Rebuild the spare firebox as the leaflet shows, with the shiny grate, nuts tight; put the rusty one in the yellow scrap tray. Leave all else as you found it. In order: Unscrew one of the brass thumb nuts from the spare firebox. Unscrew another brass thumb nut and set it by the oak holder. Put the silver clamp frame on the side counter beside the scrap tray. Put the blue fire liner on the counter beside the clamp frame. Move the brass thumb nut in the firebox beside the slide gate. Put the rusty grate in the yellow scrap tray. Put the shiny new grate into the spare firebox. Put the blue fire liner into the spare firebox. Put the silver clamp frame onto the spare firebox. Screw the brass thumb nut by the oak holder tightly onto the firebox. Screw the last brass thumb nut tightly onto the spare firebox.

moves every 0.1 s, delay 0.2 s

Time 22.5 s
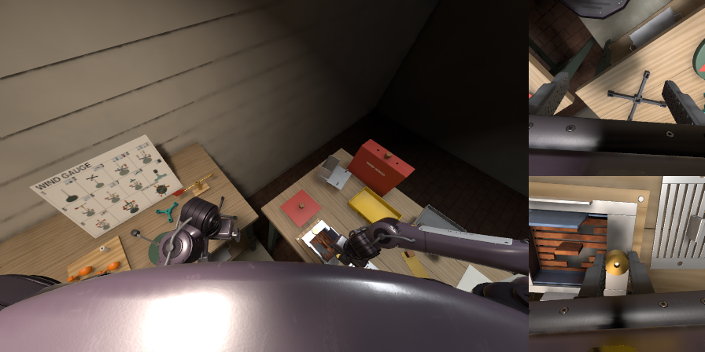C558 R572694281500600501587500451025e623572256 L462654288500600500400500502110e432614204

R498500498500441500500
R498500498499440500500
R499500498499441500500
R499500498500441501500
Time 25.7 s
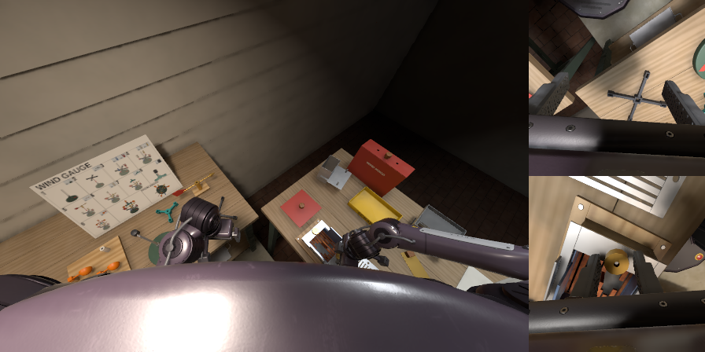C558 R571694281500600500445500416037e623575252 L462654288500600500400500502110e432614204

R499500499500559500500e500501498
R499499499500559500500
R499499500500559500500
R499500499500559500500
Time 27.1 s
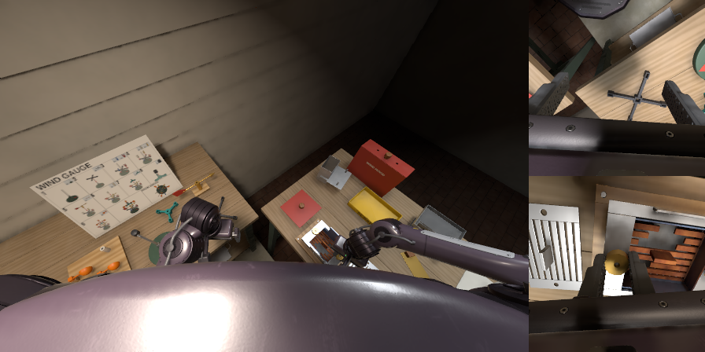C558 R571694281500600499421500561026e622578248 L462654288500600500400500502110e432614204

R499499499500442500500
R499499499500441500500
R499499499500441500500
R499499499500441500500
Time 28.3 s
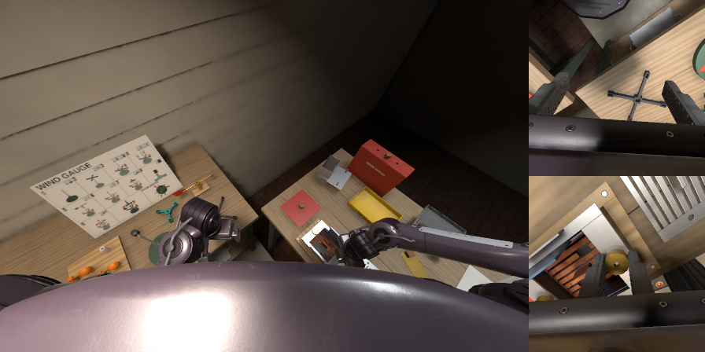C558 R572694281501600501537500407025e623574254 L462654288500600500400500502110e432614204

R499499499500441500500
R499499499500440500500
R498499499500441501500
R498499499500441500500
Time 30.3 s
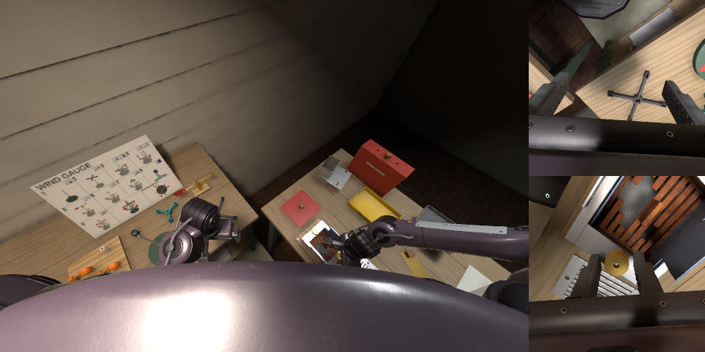C558 R571694281499600500534501594037e622570261 L462654288500600500400500502110e432614204

R499500499500559500500
R499499500500559499500
R500499499500560499500
R499499499500559500500
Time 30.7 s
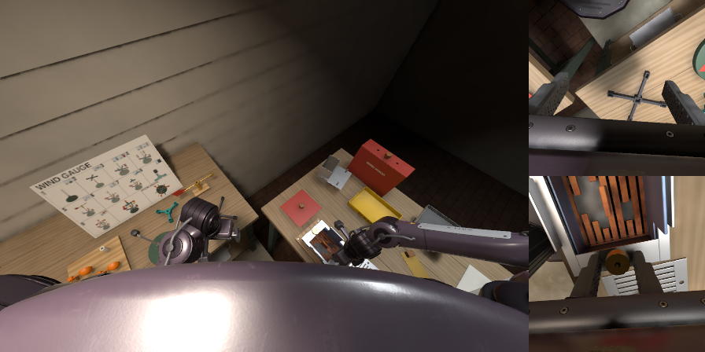C558 R571693281499600500595500532037e622571258 L462654288500600500400500502110e432614204

R499500499500559500500
R499500500500559500500
R499499500500559500500e500501498
R500499499500559499500
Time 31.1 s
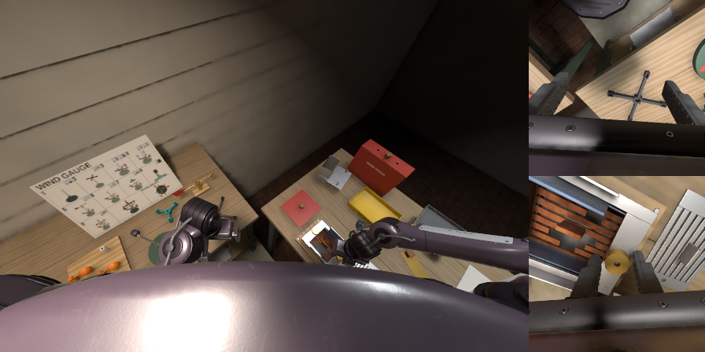C558 R571693281499600500584501446037e623573256 L462654288500600500400500502110e432614204

R499499499500559499500
R499500499500559500500
R499499499500559500500
R500499499500559500500
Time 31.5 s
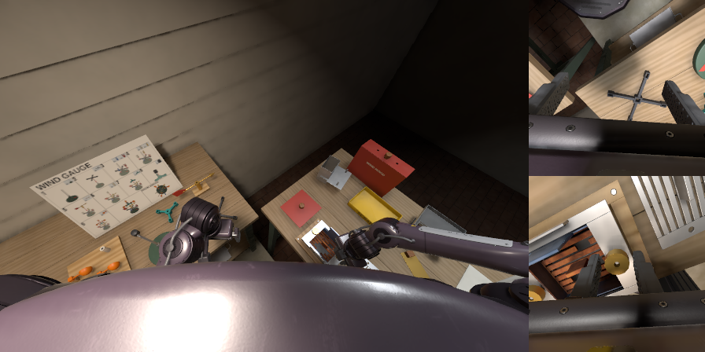C558 R571694281500600501510501400037e623574254 L462654288500600500400500502110e432614204

R499499499500559500500
R499500499500559499500
R499500499500559499500e500502499
R499499499500559500500
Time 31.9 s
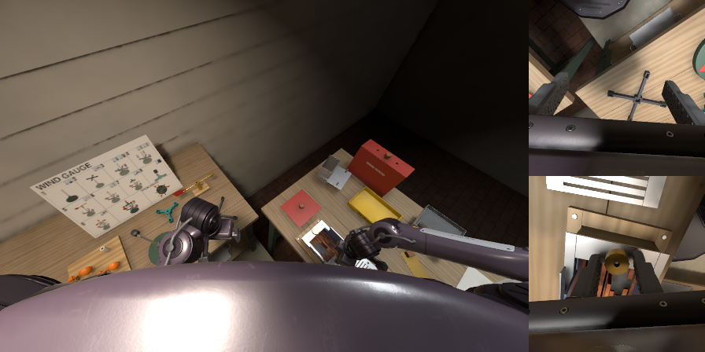C558 R571694281501600500428501430037e623576251 L462654288500600500400500502110e431614204

R499499499500559500500
R499500498500559500500
R499499499500559500500
R499499499500555500479
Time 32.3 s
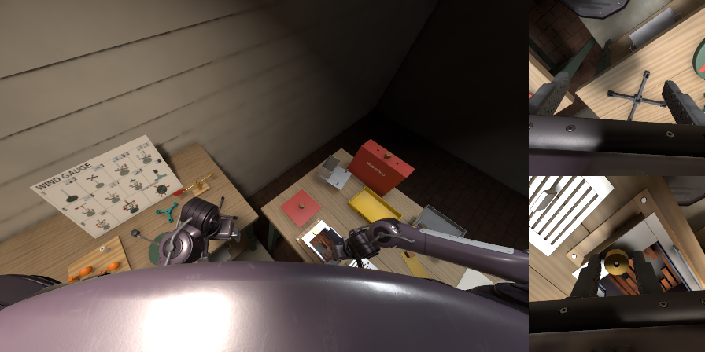C558 R571694281501600500401501513037e623577250 L462654288500600500400500502110e432614204

R499499499500534500500
R499500499500512500500
hold
R499499500
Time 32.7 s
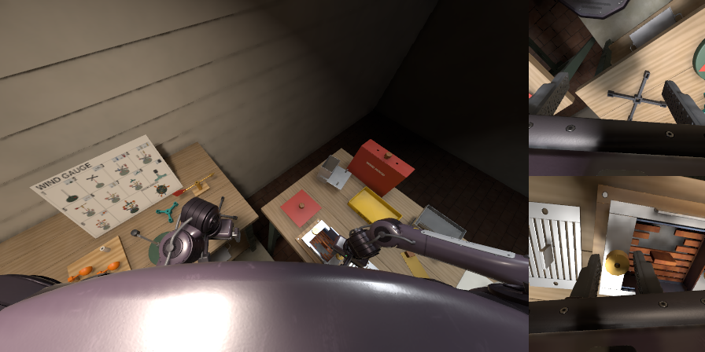C558 R571694281500600499421501561037e622578248 L462654288500600500400500502110e432614204

hold
R499499499500496500500
R499499499500475500500e501497504
R499499499500453500500
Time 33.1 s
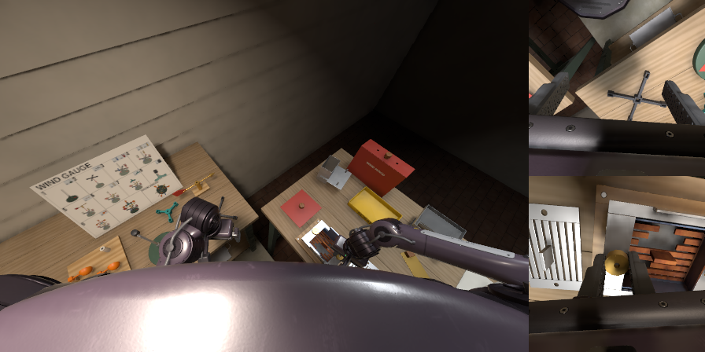C558 R571694281500600499420501560026e622578248 L462654288500600500400500502110e432614204

R499499500500443500500
R499499500501441500500
R499499500501441500500
R499499499500441500500e500496507
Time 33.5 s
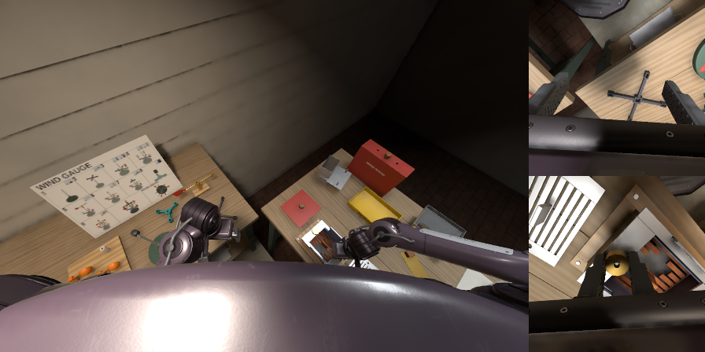C558 R572694281501600500401500485025e623576250 L462654288500600500400500502110e432614204

R499499499500441500500
R499499499500441500500
R499499499500441500500
R499499499500441500500
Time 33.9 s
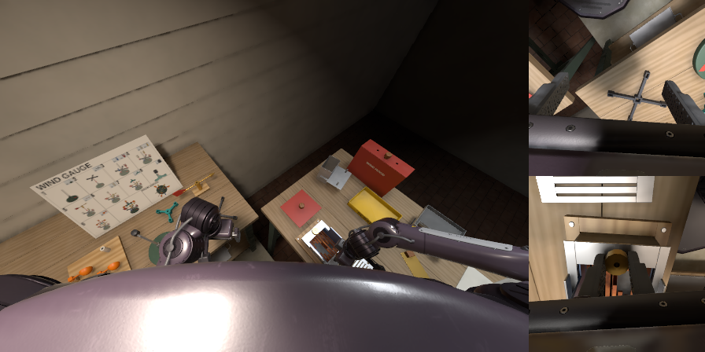C558 R572694281501600500450500413025e623575253 L462654288500600500400500502110e432614204

R499499499500440500500
R499499499500440501500e500495507
R499499499500441501500
R499499499500441500500
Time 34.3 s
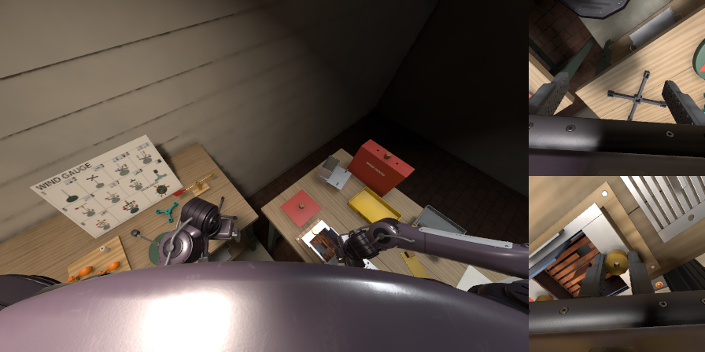C558 R572694281500600501538500407025e623573255 L462654288500600500400500502110e431614204

R499499499500441500500
R499499499500441501500
R498499499500441500500
R499499499500441500500e499496508
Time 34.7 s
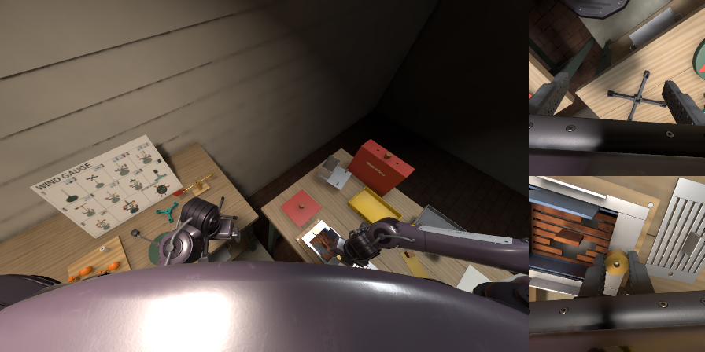C558 R571694281499600500596501472025e623572256 L462654288500600500400500502110e432614204

R499499499500441500500
R499499499500441500500
R499499499500441500500
R499499499500441500500
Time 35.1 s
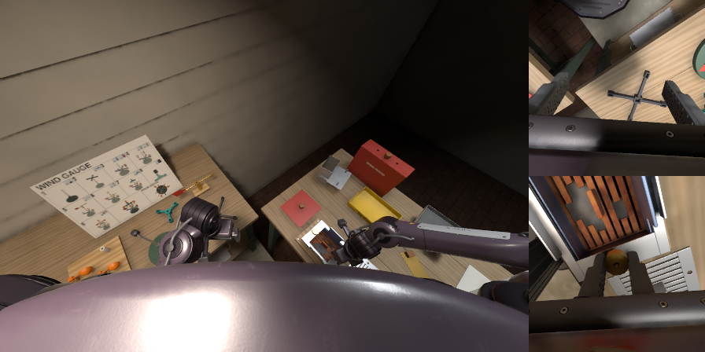C558 R571694281500600500582500557025e622571259 L462654288500600500400500502110e432614204

R499499499500441501500
R499499499500445501500e498495509
R499497499500466500500
R499495499500488499500
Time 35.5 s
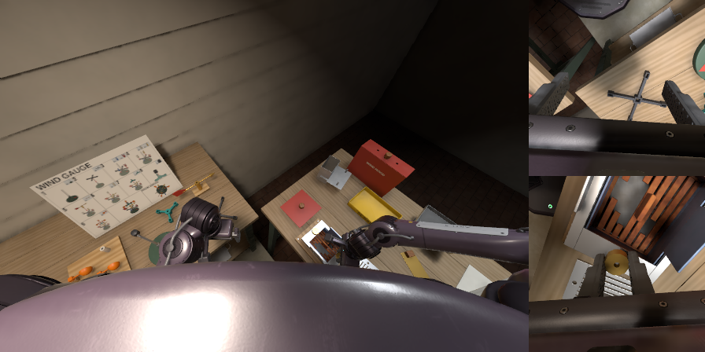C558 R571694281499600499509501600025e622569262 L462654288500600500400500502110e431614204

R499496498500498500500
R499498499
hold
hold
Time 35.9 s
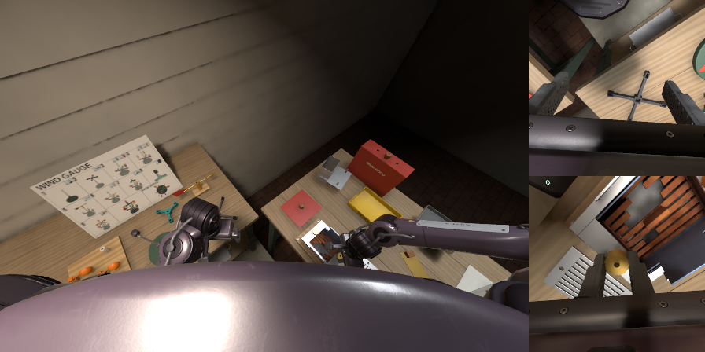C558 R571692281499600499498501600025e622568262 L462654288500600500400500502110e431614204

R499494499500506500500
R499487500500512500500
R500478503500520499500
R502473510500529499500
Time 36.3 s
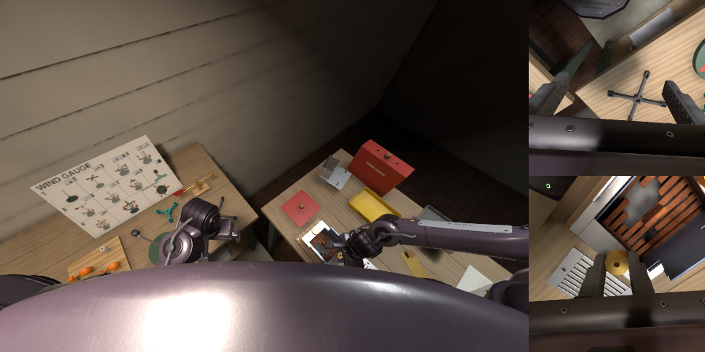C558 R571690281499600499507501600025e623567261 L462654288500600500400500502110e431614203

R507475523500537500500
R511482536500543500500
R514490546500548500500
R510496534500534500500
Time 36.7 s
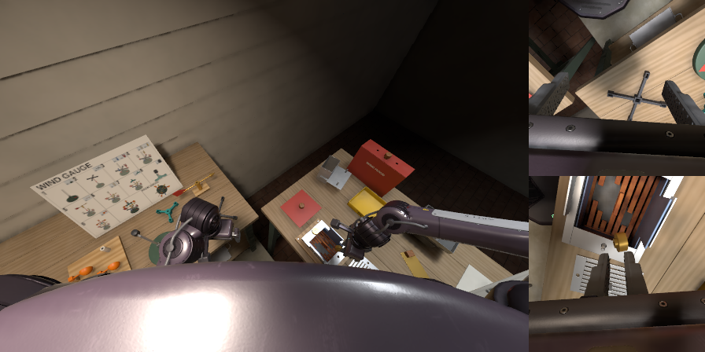C557 R575680291499600500557501582016e624563259 L462654288500600500400500502110e432614204

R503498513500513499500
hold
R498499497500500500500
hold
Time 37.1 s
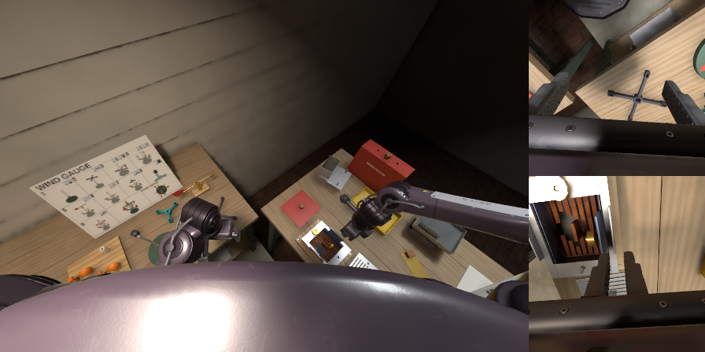C558 R577679299500600500579500561016e623564261 L462654287500600500400500502110e431614203

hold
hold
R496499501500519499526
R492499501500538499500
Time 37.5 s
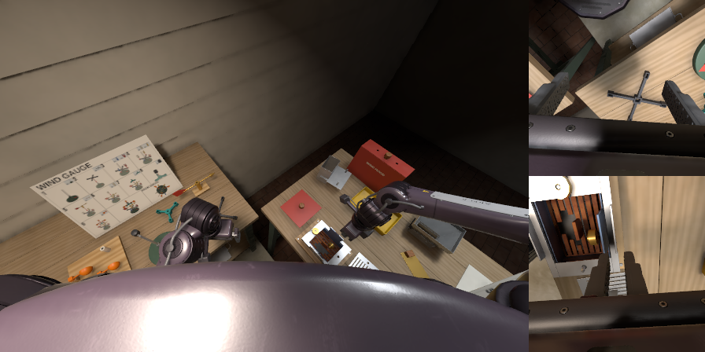C558 R577679300499600500579501561016e623564261 L462654288500600500400500502110e431614204

R489500500500548499500
R488500501500553499500
R488501502500555500500
R489501502500555500500
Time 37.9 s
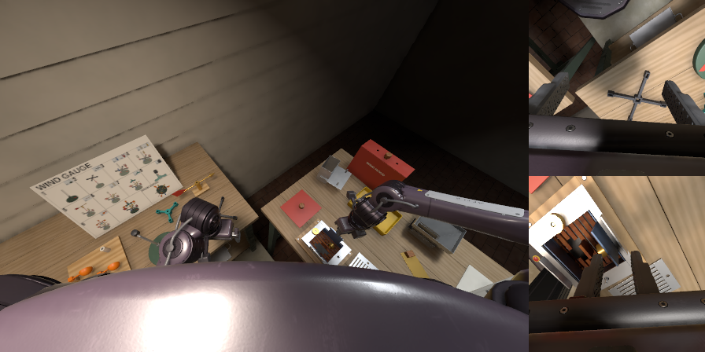C558 R573679300500600500600500497042e622567263 L462654288500600500400500502110e431614204

R489501502500555499500e495507507
R488501502500555499500
R488500502500556500500
R488500501500556500500
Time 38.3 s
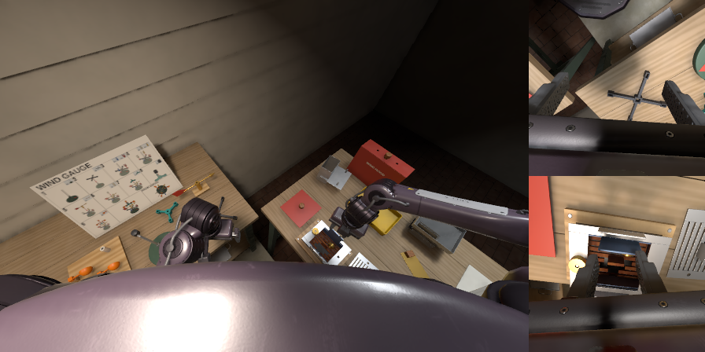C558 R569680302500600500565500424042e620571265 L462654288500600500400500502110e431614204

R489501502500555499500
R489501502500555499500
R488501502500555500500e495508504
R488500501500555500500
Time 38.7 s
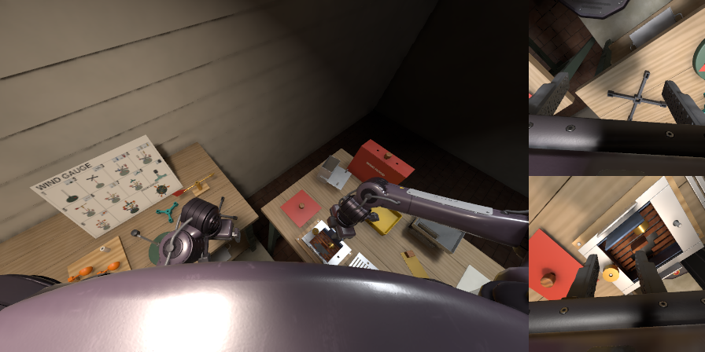C558 R564681303500600500486500401042e618576266 L462654288500600500400500502110e431614204

R488500502500556500500
R488501502500556500500
R489501502500555499500
R489501502500555499500
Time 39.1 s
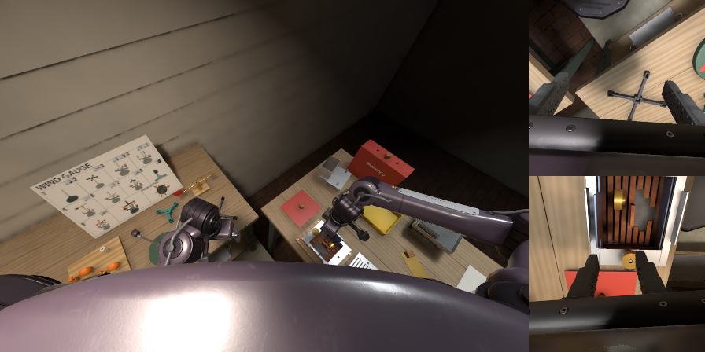C558 R559681304499600500417499445042e615580266 L462654288500600500400500502110e431614203

R489501501500555500500e493510503
R488500501500554500500e493509503
R489500502500551500500
R491501501500544500500
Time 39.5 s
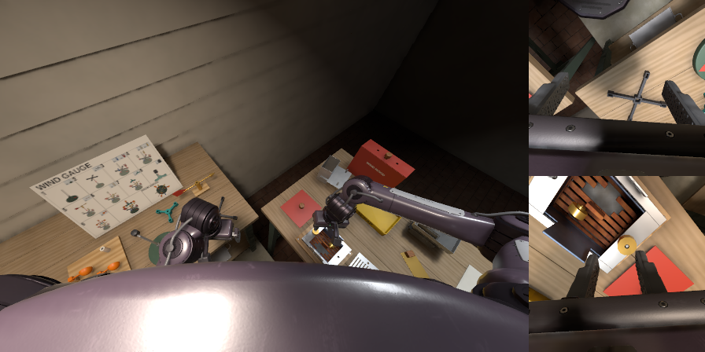C558 R554682305500600500403500524042e612585267 L462654288500600500400500502110e432614203

R495500500500526500500
hold
hold
hold
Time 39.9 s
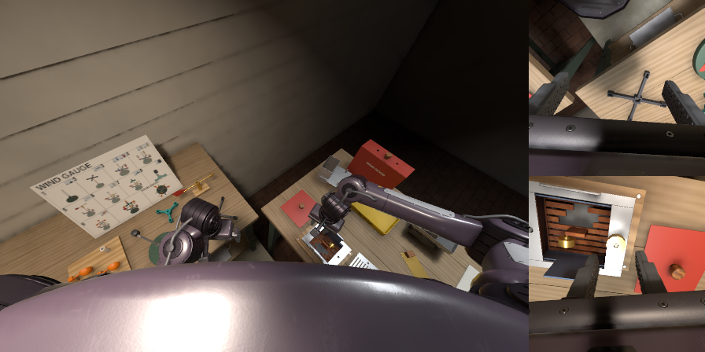C558 R552682306500600500421500562042e611588267 L462654288500600500400500502110e432614203

hold
hold
R500500499
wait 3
R499504498500500499500
R498510497
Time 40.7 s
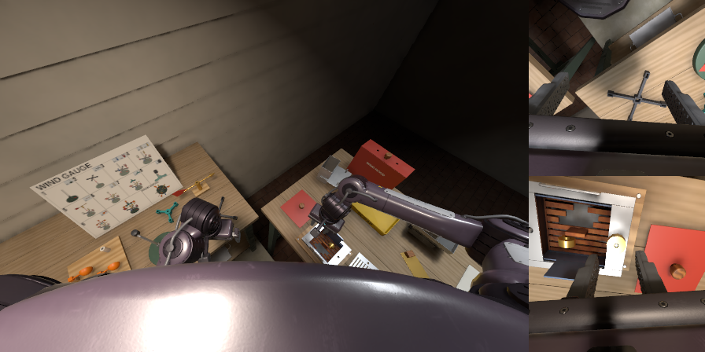C558 R552682306500600500421500561042e611588267 L462654288500600500400500502110e432614203

R498517497
R499522498
R499520499
R500516499
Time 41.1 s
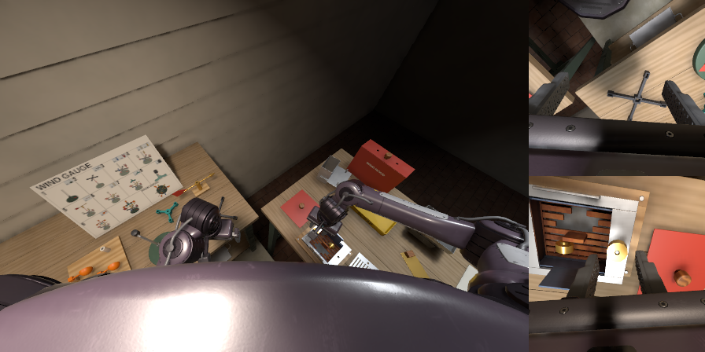C558 R552690305500600500421501561042e609591266 L462654288500600500400500502110e432614203

R499510499
R499505499
R500502499
hold
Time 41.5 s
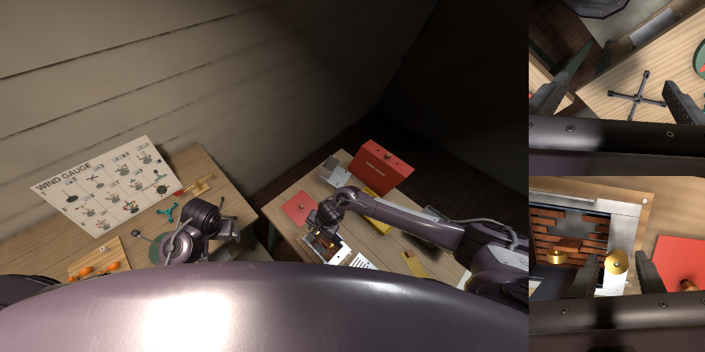C558 R552695305500600500421500561042e607593266 L462654288500600500400500502110e432614203

hold
R499499499500501500474
hold
hold
hold
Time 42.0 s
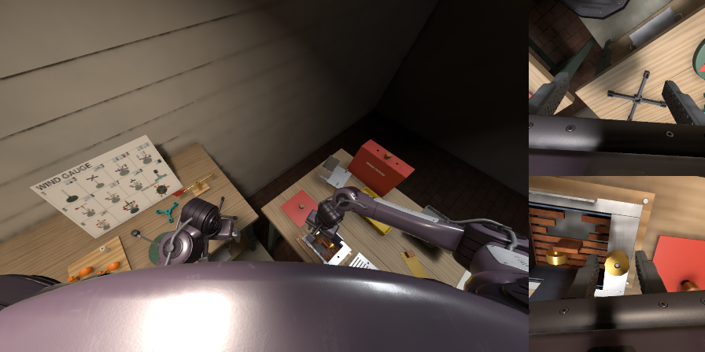C558 R552695305500600500422500562042e607593266 L462654288500600500400500502110e432614203

hold
hold
hold
hold
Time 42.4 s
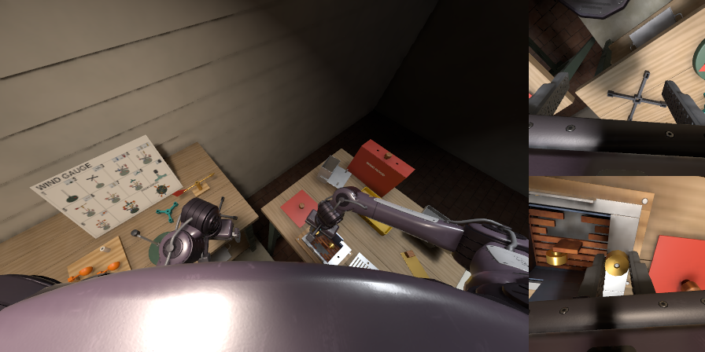C558 R552695305500600500422500562026e607593266 L462654288500600500400500502110e432614203

R500499499501475500500e501494507
R500499499501450500500
R500499500500442500500
R499499500500441500500
R499499500500441500500e499490513
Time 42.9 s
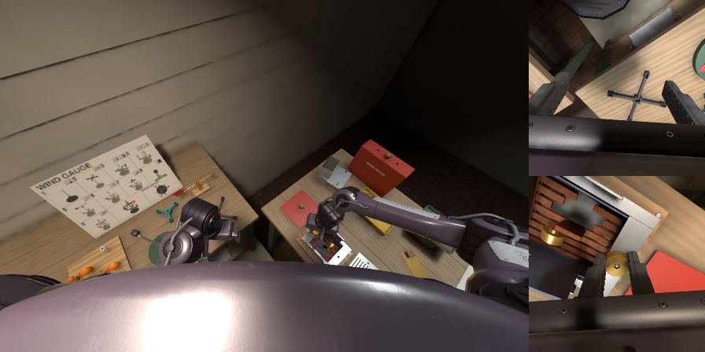C558 R552695305500600500400500508025e608589269 L462654288500600500400500502110e432614204

R499499500500441500500
R499499500500440500500
R498499500500441500500e498490512
R498499499500441500500
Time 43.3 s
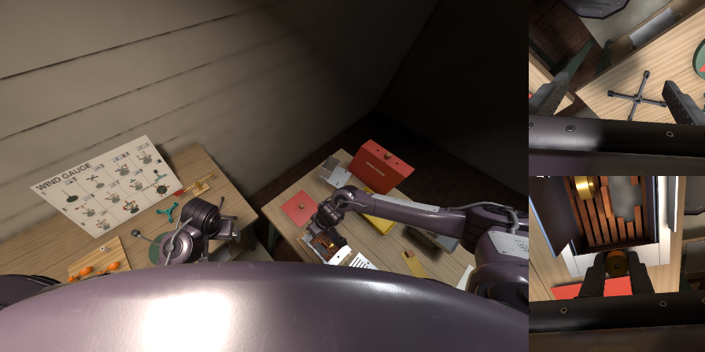C558 R552695305500600500432500426025e608585274 L462654288500600500400500502110e432614204

R498499499500441500500
R498499499500441500500e497489513
R498499499500441501500
R498499498500441501500
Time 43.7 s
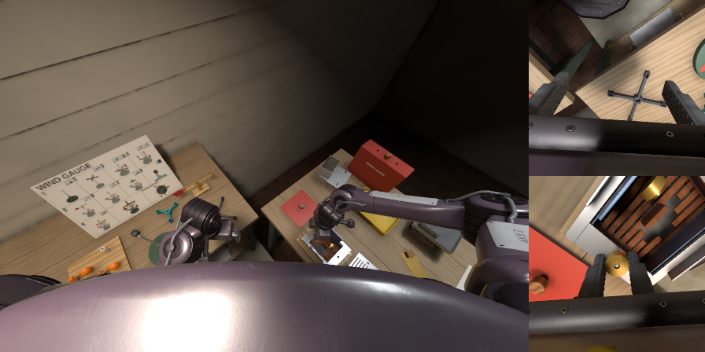C558 R552695305500600500515500401025e607581279 L462654288500600500400500502110e431614203

R498499498500440500500
R498499498500440500500e494488515
R498499498500441500500
R498499498500441500500
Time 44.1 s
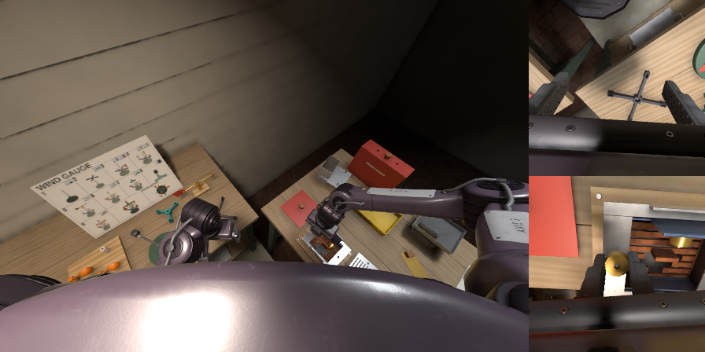C558 R552695305500600500587500451025e605576284 L462654287500600500400500502110e431614203

R499499497500441501500
R499499497500441501500
R499499497500441500500e494493508
R500499498500441500500e497498503
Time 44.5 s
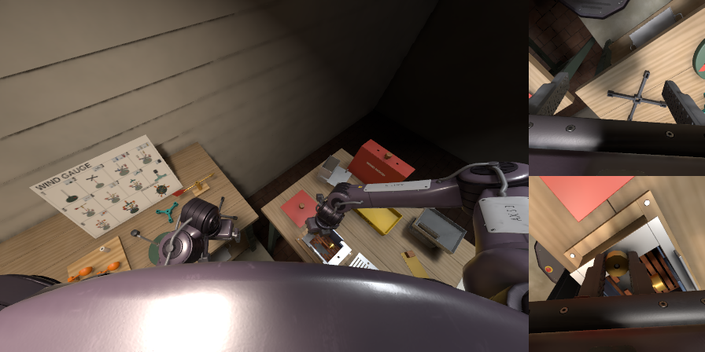C558 R552695305500600500593500537025e602571289 L462654287500600500400500502110e432614203

R500499498499441500500e500502499
R500499498499441500500e500501500
R500499498500445500512e499498502
R500499498500466500500
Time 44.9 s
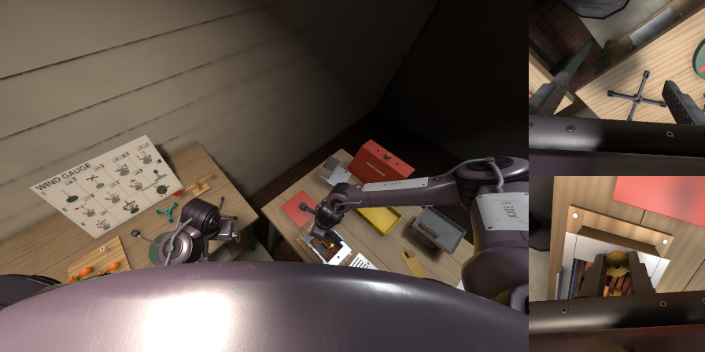C558 R552695305500600500529500596025e602571290 L462654287500600500400500502110e432614203

R500499498499488500500
hold
hold
R500499500
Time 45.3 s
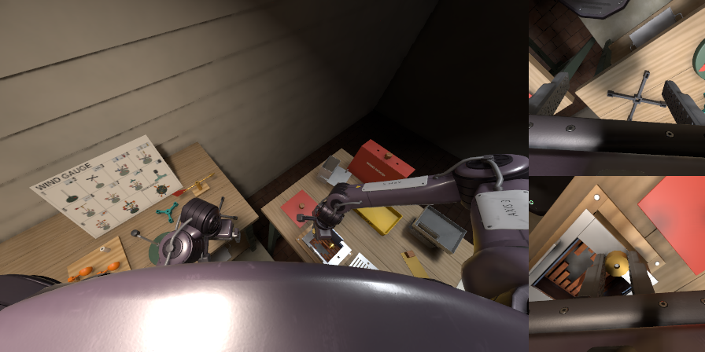C558 R552695305500600500498500600036e601570291 L462654287500600500400500502110e432614203

R500499501500504500500
R499499500500525500500
R499500499500547500500
R500500498500557500500
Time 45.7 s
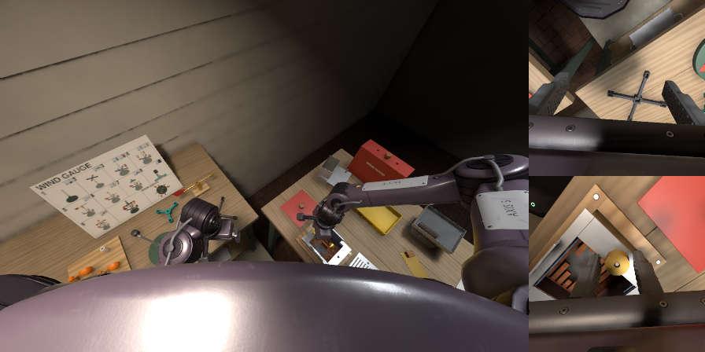C558 R552695305500600499515501599037e602571290 L462654287500600500400500502110e432614203

R501499499500559499500
R500499499500559499500
R499500500500559500500
R499500499500559500500
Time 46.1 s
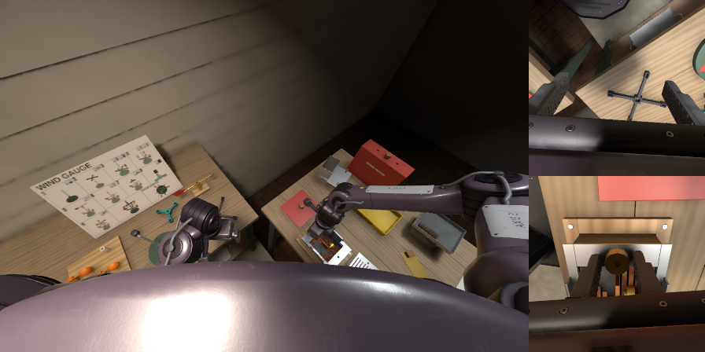C558 R552695305500600499586500552037e605577284 L462654287500600500400500502110e431614203

R499499499500559499500
R499499499500559499500e502509491
R500500500500559499500
R499500500501559500500
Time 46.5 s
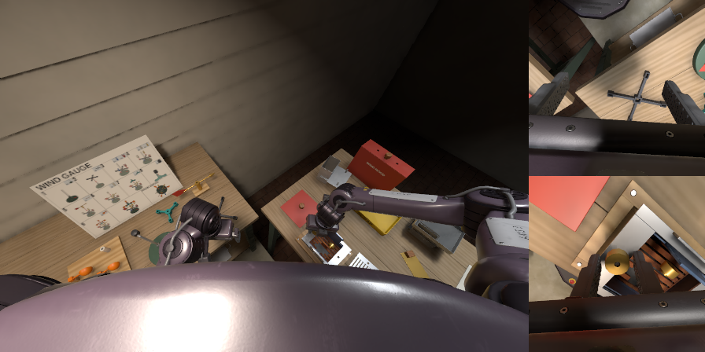C558 R552695305500600499594500465037e607581278 L462654287500600500400500502110e432614203

R499499499501559500500
R499499498500559500500
R500499499500558500500e499508492
R500500499500558500500
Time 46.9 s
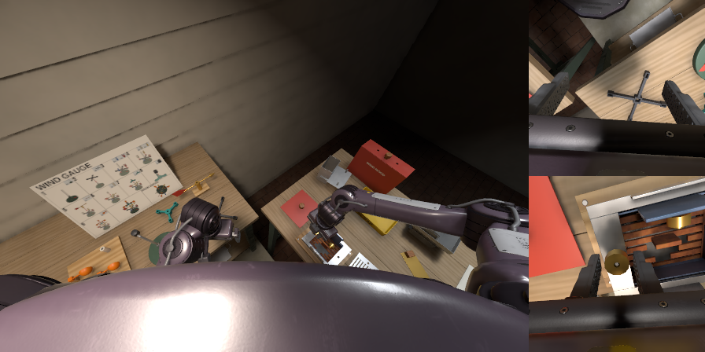C558 R552695305499600500531501405037e608586273 L462654288500600500400500502110e432614203

R499500499500559500500
R499499499500559500500
R499499500500559500500
R499499499499559500500e497509493
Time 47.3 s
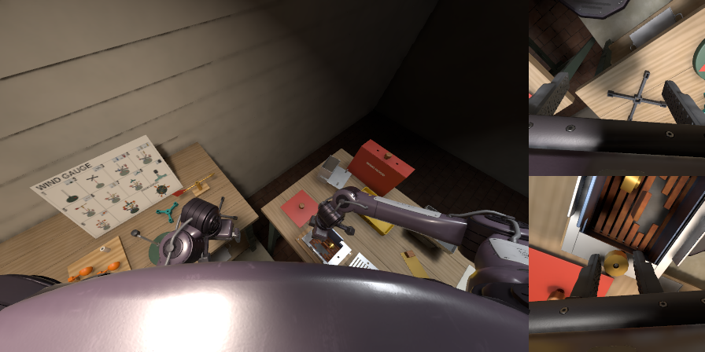C558 R552695305500600501445501416037e608590268 L462654288500600500400500502110e432614203

R499499499500559500500
R499499499500559499500
R499500499500559500500
R500500499500559500500e496509491
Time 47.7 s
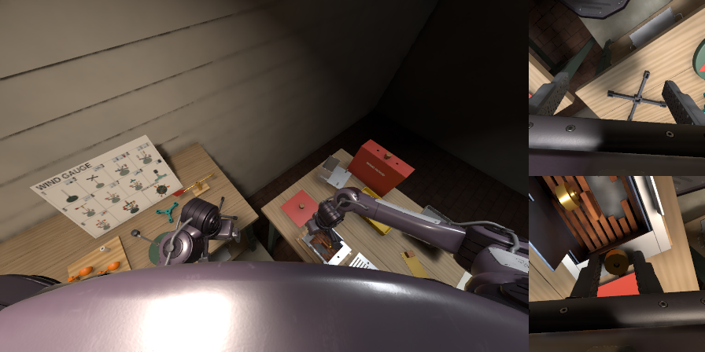C558 R552695305500600500400500491037e607594264 L462654288500600500400500502110e432614203

R500500499500555500479
R499499499500534500500
R499499499
hold
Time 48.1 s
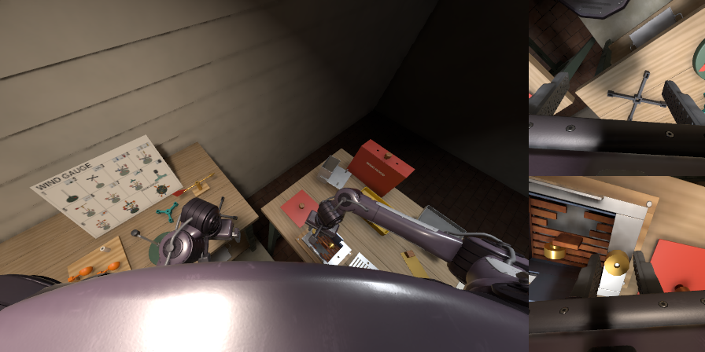C558 R552695305500600500421500561037e606598260 L462654288500600500400500502110e432614204

hold
hold
R500499500500496500500
R500499500500475500500
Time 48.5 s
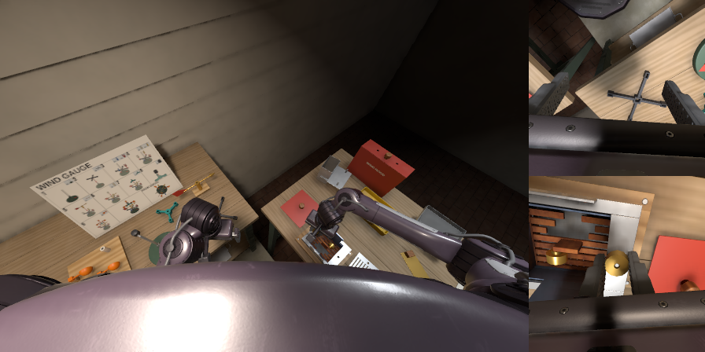C558 R552695305500600500421500562025e606598260 L462654288500600500400500502110e432614204

R500499500500453500500
R500499500500443500500
R499499500500442500500e504489513
R499499500501441500500
